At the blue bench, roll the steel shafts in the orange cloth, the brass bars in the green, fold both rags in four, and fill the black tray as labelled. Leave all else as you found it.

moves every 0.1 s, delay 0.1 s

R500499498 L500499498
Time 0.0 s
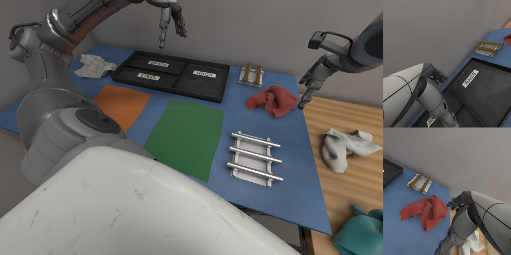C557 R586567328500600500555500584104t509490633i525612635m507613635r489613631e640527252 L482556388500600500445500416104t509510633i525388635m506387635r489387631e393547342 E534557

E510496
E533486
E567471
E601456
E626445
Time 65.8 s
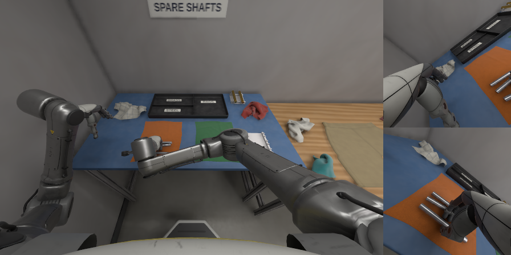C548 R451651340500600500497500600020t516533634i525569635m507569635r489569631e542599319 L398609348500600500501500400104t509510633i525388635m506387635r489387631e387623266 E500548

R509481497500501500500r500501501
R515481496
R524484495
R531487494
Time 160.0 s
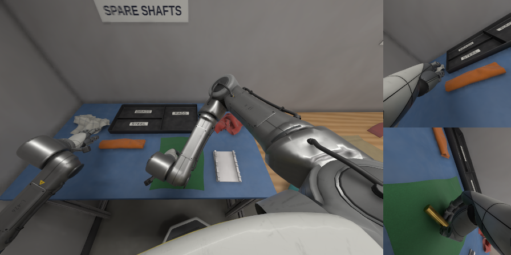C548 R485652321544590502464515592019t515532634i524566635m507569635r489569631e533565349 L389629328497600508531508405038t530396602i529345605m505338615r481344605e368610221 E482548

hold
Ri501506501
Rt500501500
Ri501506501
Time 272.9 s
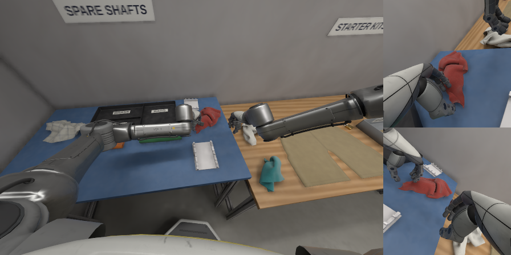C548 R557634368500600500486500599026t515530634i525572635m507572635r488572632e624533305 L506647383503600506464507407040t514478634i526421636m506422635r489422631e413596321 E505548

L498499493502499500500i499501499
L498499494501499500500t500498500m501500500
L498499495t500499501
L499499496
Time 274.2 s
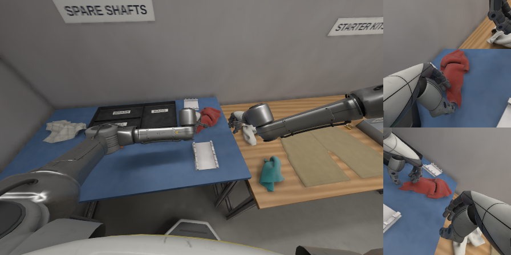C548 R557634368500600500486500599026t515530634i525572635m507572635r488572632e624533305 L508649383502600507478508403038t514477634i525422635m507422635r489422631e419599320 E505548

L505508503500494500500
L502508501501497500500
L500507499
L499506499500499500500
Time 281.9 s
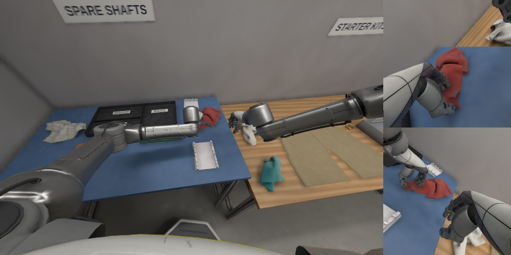C548 R557634368500600500486500599026t515530634i525572635m507572635r488572632e624533305 L511653388501600504473504404038t514477634i525422635m506422635r489421631e423598322 E505548

hold
Lt500499500i500502500m500501500r500501500
L499501499t501495500i500505500m500504500r500505500
L499501500i500505500
L500501502t501495500i500505500m500504501r500505500
L500501503t501496500i500506500m500504501r500505500
L500501503t501496500i500505500m500504500r500505500
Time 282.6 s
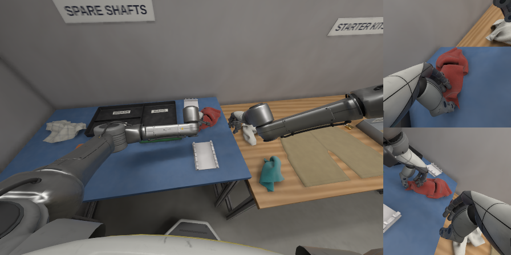C548 R557634368500600500486500599026t515530634i525572635m507572635r488572632e624533305 L511653389501600504473504404030t515473634i525427636m506426635r489426631e423598323 E505548

L500501503t501496500i500506500m500504500r500505500
L501501504t501496500i500506500m500504500r500505500
L501501504t501496500i500506500m500503501r500505500
L501501504t501495500i500506500m500503501r500505500
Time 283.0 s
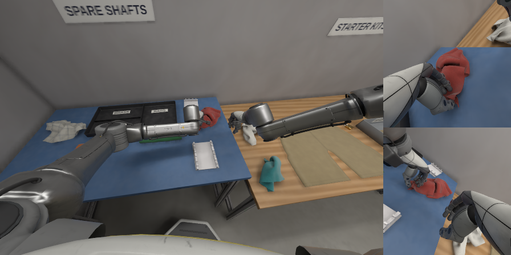C548 R557634368500600500486500599026t515530634i525572635m507572635r488572632e624533305 L512653391501600503473504404018t515469634i525436636m506434634r489433631e425598323 E505548

L500501504t501495500i500506500m500503501r500505500
L500501503t501495500i500506500m500503501r500505500
L500500502t501494500i500506500m500503501r500505500
L500500501t501493500i500506499m500503501r500505500
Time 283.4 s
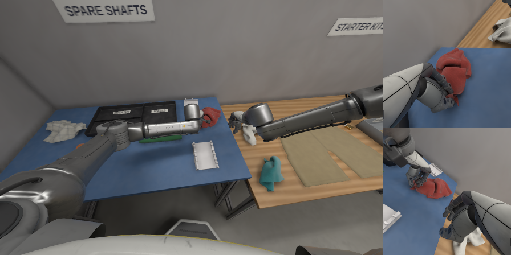C548 R557634368500600500486500599026t515530634i525572635m507572635r488572632e624533305 L512653392501600503473503404009t516466635i525443636m506439634r489439631e426597324 E505548

Lt501493500m500503501r500505500
Lt501493500m500504501r500505500
L499500499t501491499m500504500r500505500
Lt501497499i499502499m500505500
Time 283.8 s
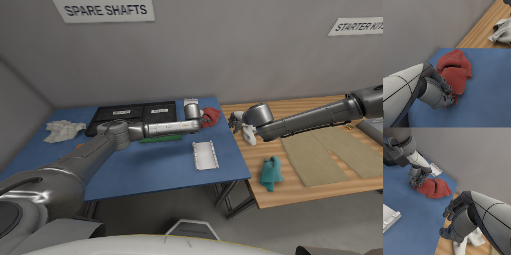C548 R557634368500600500486500599026t515530634i525572635m507572635r488572632e624533305 L512653393501600503473503404000t516461636i526447636m506443636r489446632e426597324 E505548

Lt501493498i499501499m500501499
Lt503480493i497509496m500505497
Lt504465485i495516493m500508495
Lt506455476i493523488m499512493
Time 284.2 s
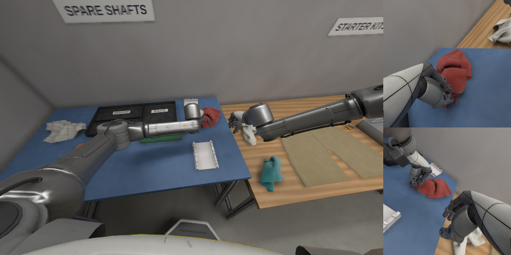C548 R557634368500600500486500599026t515530634i525572635m507572635r488572632e624533305 L512653393501600503473503404000t517459635i526446635m507444635r489448632e426597324 E505548

Lt506456477i493523489m499512494
Lt506456477
Lt506457476i493524488
Lt506457476
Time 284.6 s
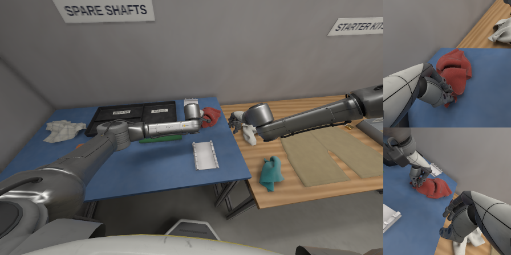C548 R557634368500600500486500599026t515530634i525572635m507572635r488572632e624533305 L512653393501600503473503404000t517458635i525446636m508446635r489448632e426597324 E505548

Lt506456476
Lt506456476
Lt506457476
L499499499t506457476
L499497499t506456476
L499495499t506456476
L499492499t506457476
L500489499t506457476
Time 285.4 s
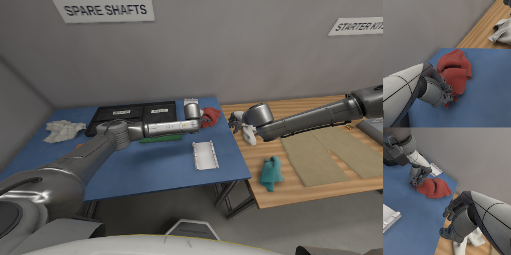C548 R557634368500600500486500599026t515530634i525572635m507572635r488572632e624533305 L512652392501600503473503404000t517458635i525445636m508446635r489448632e425596324 E505548

L500487499t506456476
L499487499t506456476
L499487499t506456476
L498487498t506456476
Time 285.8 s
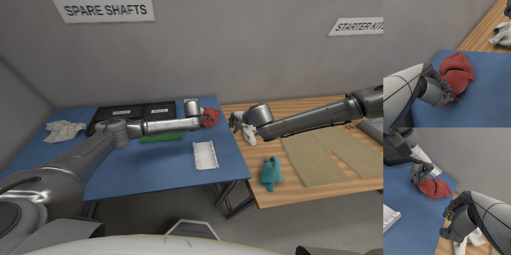C548 R557634368500600500486500599026t515530634i525572635m507572635r488572632e624533305 L512648393501600503473504404000t517458635i525445636m508446635r489448632e425595325 E505548

L496487498t506456476
L493487497t506456476e493491503
L490487496t506456476
L487488495t506456476
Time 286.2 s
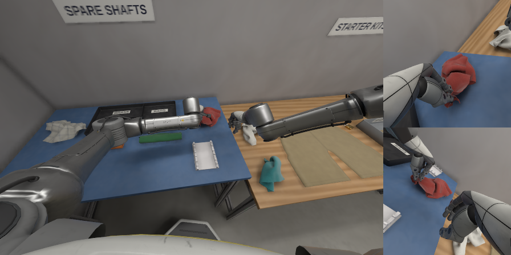C548 R557634368500600500486500599026t515530634i525572635m507572635r488572632e624533305 L510642392501600504473504404000t517458635i525445636m508446635r489448632e422591326 E505548

L485489494t506456476
L485488494t506456476
L485488494t506456476
L485488494t506456476
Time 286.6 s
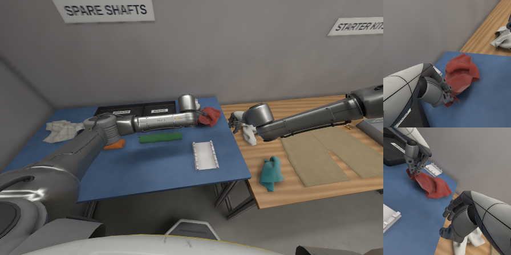C548 R557634368500600500486500599026t515530634i525572635m507572635r488572632e624533305 L505637390501600504473504404000t517458635i525445636m508446635r489448632e416590325 E505548

L484489493t506456476
L484488493t506456476
L484488494t506456476
L484489494500501500500t506456476
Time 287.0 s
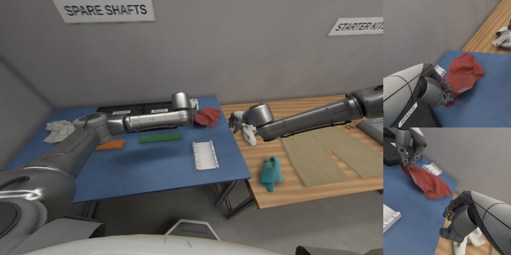C548 R557634368500600500486500599026t515530634i525572635m507572635r488572632e624533305 L499633387501600504473504404000t517458635i525445636m508446635r489448632e409588323 E505548

L485490494t506456476
L484489494t506456476
L484489494t506456476e485490497
L484489494t506456476
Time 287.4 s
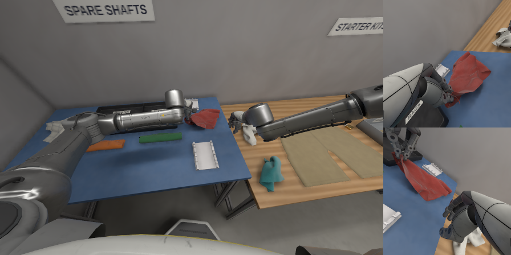C548 R557634368500600500486500599026t515530634i525572635m507572635r488572632e624533305 L493629385501600504472504404000t517458635i525445636m508446635r489448632e402585321 E505548

L484489494499501500500t506456476
L485491494t506456476
L487492495t506456476
L491494496t506456476
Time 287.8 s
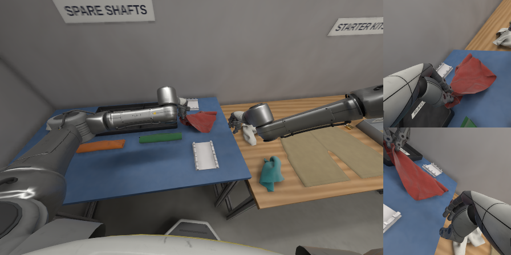C548 R557634368500600500486500599026t515530634i525572635m507572635r488572632e625533305 L487625383501600503471503404000t517458635i525445636m508446635r489448632e397582319 E505548

L494495497t506456476
Lt506456476
Lt506456476
Lt506456476
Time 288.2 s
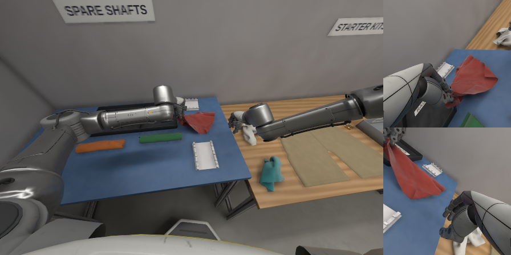C548 R557634368500600500486500599026t515530634i525572635m507572635r488572632e625533305 L485624383501600503471503404000t517458635i525445636m508446635r489448632e395581319 E505548

Lt506456476
Lt506456476
Lt506456476
Lt506456476
Lt506456476
Lt506456476
Lt506456476
Rt500498500i500502500m500502500r500502500 Lt506456476
R497500500t499495500i500504500m500504500r500505500 Lt506456476
R495501502500499500500m500504500 Lt506456476
R489503505501497500500 Lt506456476
R484505508501496500500 Lt506456476
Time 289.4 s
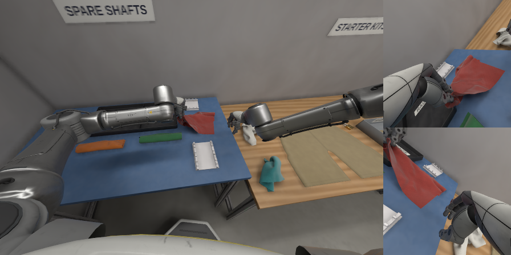C548 R555635369500600500485500599035t514525634i525576635m507576635r488577632e623534306 L485624383501600503471503404000t517458635i525445636m508446635r489448632e395581319 E505548

R478507511501495500500 Lt506456476
R475507513501494500500 Lt506456476
R473508514501493500500e480510517 Lt506456476
R473508515502493500500e478510517 Lt506456476
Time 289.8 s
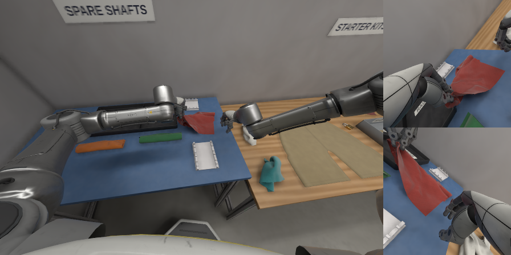C548 R546638374500600501476499597035t514525634i525576635m507576635r488577632e616538312 L485624383501600503471503404000t517458635i525445636m508446635r489448632e395581319 E505548

R473509515502493501500e478512516 Lt506456476
R474509514502493501500 Lt506456476
R476508513501494501500 Lt506456476
R478508511501494500500 Lt506456476
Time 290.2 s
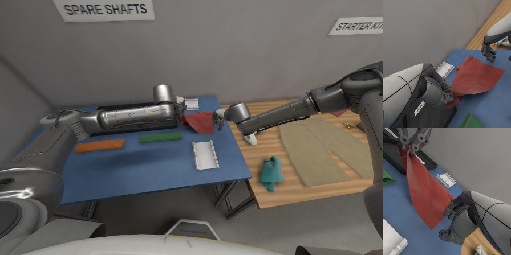C548 R535642380499600503467497594035t514525634i525576635m507576635r488577632e608541318 L485623382501600503471503404000t517458635i525445636m508446635r489448632e395581319 E505548

R483509509501496500500 Lt506456476
R488510506501497500500 Lt506456476
R494510502 Lt506456476
R498510500 Lt506456476
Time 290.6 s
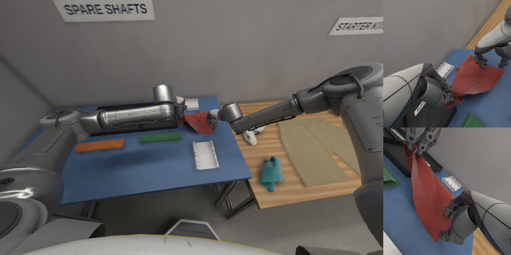C548 R529646383499600503462497593035t514525634i525576635m507576635r488577632e603546321 L485623382501600503471503404000t517458635i525445636m508446635r489448632e396581319 E505548

R501511499 Lt506456476
R501511499 Lt506456476
R500510498 Lt506456476
R500508499e497509501 Lt506456476
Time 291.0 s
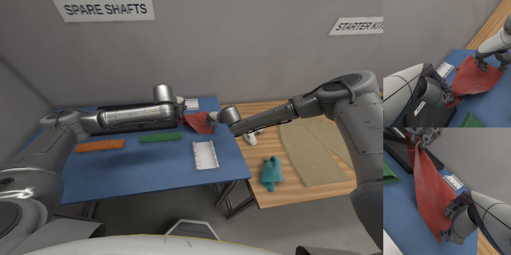C548 R530651383499600503463497593035t514525634i525576635m507576635r488577632e603550321 L485623382501600503471503404000t517458635i525445636m508446635r489448632e395581319 E505548

R500505499e497506501 Lt506456476
R500503499e497503501 Lt506456476
R500502498e499504500 Lt506456476
Re498505501 Lt506456476
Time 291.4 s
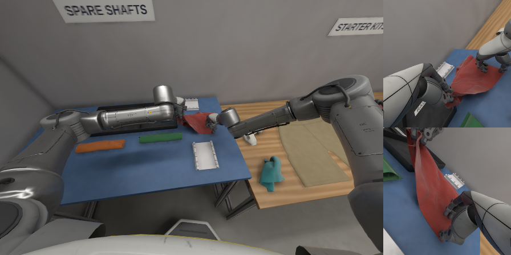C548 R530653384499600503463496593035t514525634i525576635m507576635r488577632e602552321 L485624382501600503471503404000t517458635i525445636m508446635r489448632e395581319 E505548

Lt506456476
Lt506456476
Rt500501500m500499500r500498500 Lt506456476
R500501499t501504500i500497500m500496500r500495500 Lt506456476
R499501500t501505500m500495500r500494500 Lt506456476
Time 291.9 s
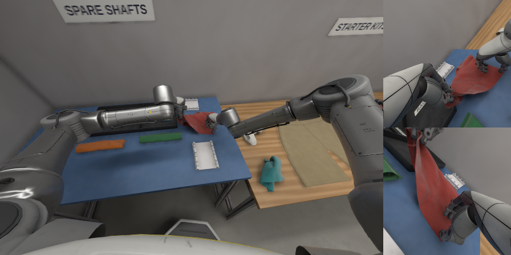C548 R530653384499600503463497593035t514525634i525576635m507576635r488576632e602552321 L485624383501600503471503404000t517458635i525445636m508446635r489448632e395581319 E505548

R499501502i500497500m500495500r500494500 Lt506456476
R498501503t501505500i500497500m500495500r500494500 Lt506456476
R498501504t500501500i500497501m500495500r500494500 Lt506456476
R498501505i500497501m500495500r500494500 Lt506456476
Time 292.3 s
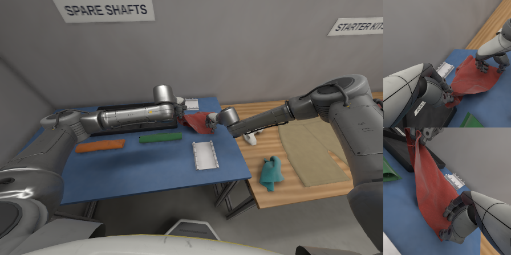C548 R529653385499600503462497593028t514526635i525571635m507568635r488567632e601552322 L485624383501600503471503404000t517458635i525445636m508446635r489448632e396581319 E505548

R499502505i500496500m500495500r500494500 Lt506456476
R499502504i500494500m500495500r500494500 L500499499t506456476
R499502504i500494500m500495500r500494500 Lt506456476
R499502505i500494500m500495500r500494500 Lt506456476
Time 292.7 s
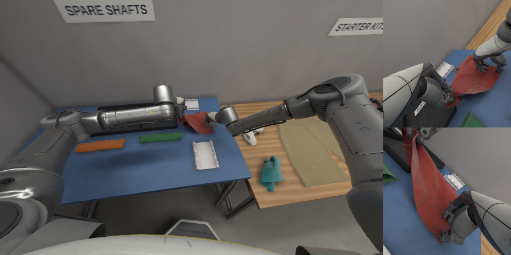C548 R528653387499600503463497593026t514522635i525565636m507562635r488559632e600552323 L485624383501600503471503404000t517458635i525445636m508446635r489448632e396581319 E505548

R499501504i500493499m500495500r500494499 Lt506456476
R499501503i500494500m500495500r500494499 Lt506456476
Ri500495500m500495500 Lt506456476
R500500500i500495500m500495500 Lt506456476
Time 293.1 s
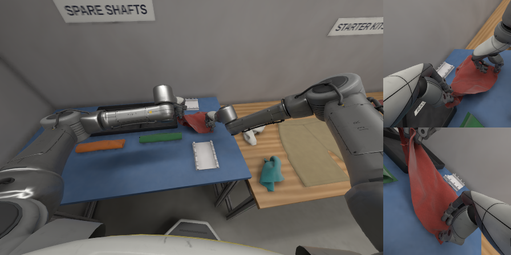C548 R528653388499600503463497593019t514522635i525558636m507556636r488552631e598552323 L485624383501600503471503404000t517458635i525445636m508446635r489448632e396581319 E505548

Ri500494499m500495500 Lt506456476
Ri500494499 Lt506456476
Rt502520496i499493497m500496498 Lt506456476
Rt504535490i496487494m499493496 Lt506456476
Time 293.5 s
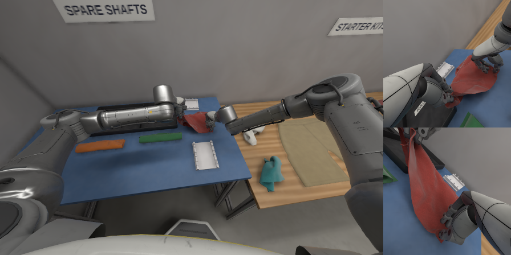C548 R528653388499600503463497593006t515528634i525550634m507551635r488552631e599552323 L485624383501600503471503404000t517458635i525445636m508446635r489448632e395581319 E505548

Rt501505500i500501500m499500500 Lt506456476
Rt500506499i501500500m500499500 Lt506456476
R501499499t502520493i500489495m500494497 Lt506456476
Rt504534485i496482491m499490494 Lt506456476
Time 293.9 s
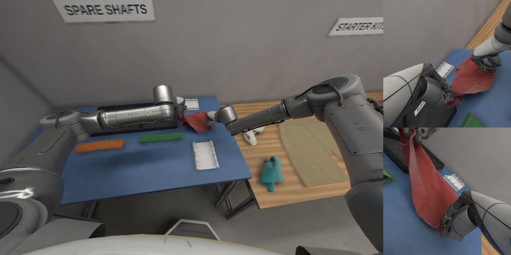C548 R528653388499600503463497593000t516537633i524551634m507550635r488552631e599552322 L485624382501600503471503404000t517458635i525445636m508446635r489448632e395581319 E505548

Rt504537482i495481490m498489493 Lt506456476
Rt504535483i494481490m498490494 Lt506456476
Rt503530484 Lt506456476
Rt503531484i494480489 Lt506456476
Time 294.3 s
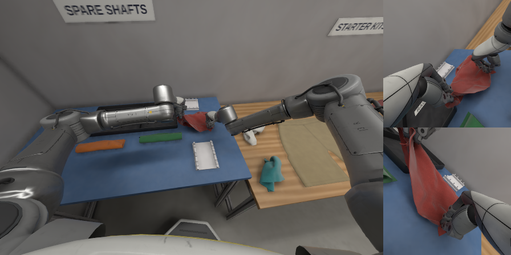C548 R528653388499600503463497593000t518545631i525551635m506550635r488551631e599552322 L485624382501600503471503404000t517458635i525445636m508446635r489448632e395581319 E505548

Rt503529485 Lt506456476
Rt503529485 Lt506456476
Rt503529485 Lt506456476
R501499498t503529484 Lt506456476
Rt503529484 Lt506456476
Rt503529484 Lt506456476
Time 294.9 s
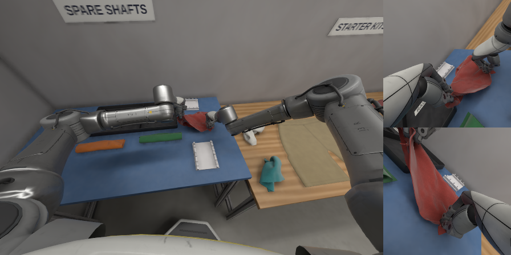C548 R528653388499600503463496593000t518546631i525552635m505549635r488551631e599552322 L485624382501600503471503404000t517458635i525445636m508446635r489448632e395581319 E505548

Rt503529484 Lt506456476
Rt503529484 Lt506456476
Rt503529484 Lt506456476
R500497499t503529484e496498502 Lt506456476
R500495499t503529484e496496502 Lt506456476
R500493499t503529484e498496501 Lt506456476
R500491498t503529484e498493501 Lt506456476
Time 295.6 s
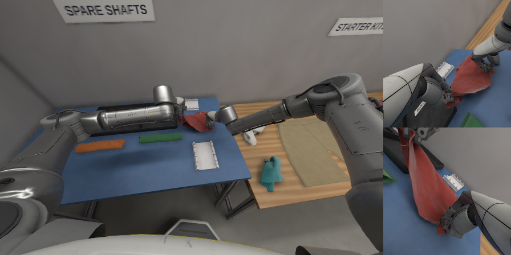C548 R528652388499600503463496593000t518546631i525552635m505549635r488552631e599552322 L485624382501600503471503404000t517458635i525445636m508446635r489448632e395581319 E505548

R500488499t503529484e498491501 Lt506456476
R500487499t503529484e499490500 Lt506456476
R501487499t503529484e499490501 Lt506456476
R501488498t503529484e498489501 Lt506456476
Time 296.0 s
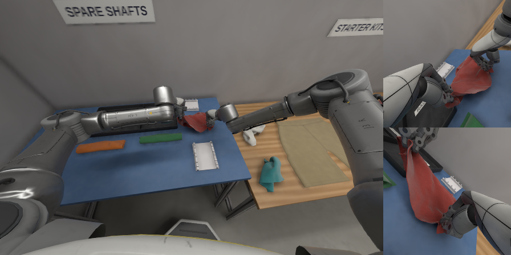C548 R528648388499600503463496593000t518546631i525552635m505549635r488551631e600548322 L485625382501600503471503404000t517458635i525445636m508446635r489448632e396582319 E505548

R500486499t503529484 Lt506456476
R500487499t503529484 Lt506456476
R500488499t503529484 Lt506456476
R500491498t503529484 Lt506456476
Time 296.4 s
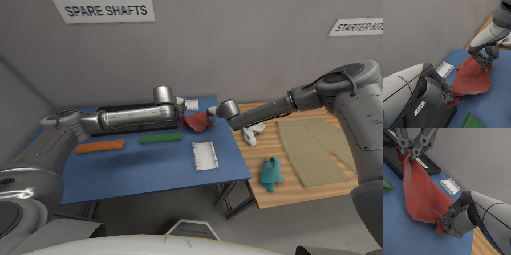C548 R528643388499600504463496593000t518546631i525552635m505549635r488552631e600544322 L485625382501600503471503404000t517458635i525445636m508446635r489448632e395581318 E505548

R500493499t503529484 Lt506456476
Rt503529484 Lt506456476
Rt503529484 Lt506456476
Rt503529484 Lt506456476
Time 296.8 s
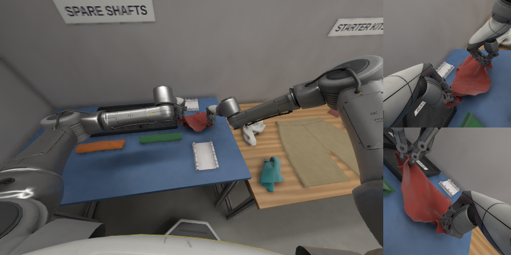C548 R528641388499600503463496593000t518546631i525552635m505549635r488552631e600541322 L485625382501600503471503404000t517458635i525445636m508446635r489448632e396581318 E505548

Rt503529484 Lt506456476
Rt503529484 Lt506456476
R501498498t503529484 Lt506456476
R501496498t503529484 L500498499t506456476
R501493499501500500500t503529484 L499496500501500500500t506456476
R502490499t503529484 L499495500t506456476
R503487498501500500500t503529484 L498494500501501500500t506456476
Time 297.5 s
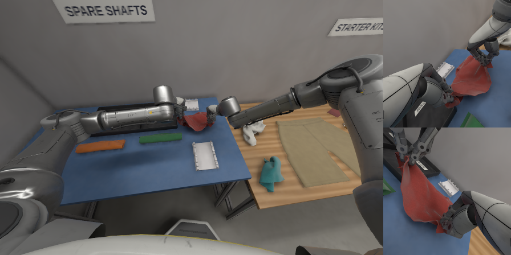C548 R528640388499600504463496593000t518546631i525552635m505549635r488552631e600540321 L484624383501600503471504404000t517458635i525445636m508446635r489448632e395581318 E505548

R503483498501500500500t503529484 L498492501502501500500t506456476
R504478499502500500500t503529484e502485497 L497490502t506456476
R504475499t503529484e502481496 L497488502502500501500t506456476
R505474499502500500500t503529484e501480496 L497488502502500501500t506456476
